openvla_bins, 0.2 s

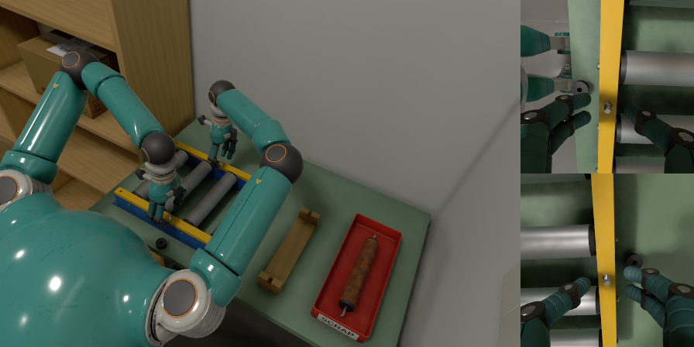R -119 -45 1105, -9 70 71, 47 -60 65, 37, tips 0 -28 145, 12 26 147, -12 27 146. L -240 108 947, -8 69 72, 49 -60 63, 37, tips 0 28 145, 12 -26 146, -12 -26 146. Base. Camera 861, 9 -70 -71

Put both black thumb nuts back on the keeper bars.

131 119 123 131 109 109 82 128 127 128 128 128 128 128 128 128 128 122 117 126 145 145 81 128 128 128 128 128 128 128 128 128 128 128 128
